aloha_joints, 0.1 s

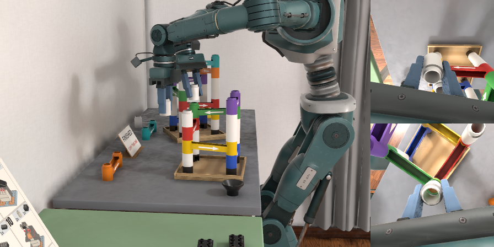R joints 90 -22 -100 53 -65 73 115, 381 236 234, -24 24 -94, 71 70 0, 31. L joints 95 68 -106 98 -89 79 15, 450 380 212, 0 0 -100, -26 -96 0, 31. Torso joints 416. Base. Camera 217 1796 486, 12 -97 -22, -99 -12 -1
[1.667, 1.183, -1.854, 1.710, -1.562, 1.372, 0.254, 0.28, 1.576, -0.382, -1.751, 0.919, -1.138, 1.268, 2.012, 0.28, 0.416, 0.000, 0.000, 0.000]

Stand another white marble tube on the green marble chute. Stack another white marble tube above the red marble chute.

[1.667, 1.183, -1.854, 1.710, -1.562, 1.372, 0.254, 0.01, 1.560, -0.382, -1.763, 0.921, -1.147, 1.253, 2.011, 0.00, 0.417, 0.000, 0.000, 0.000]
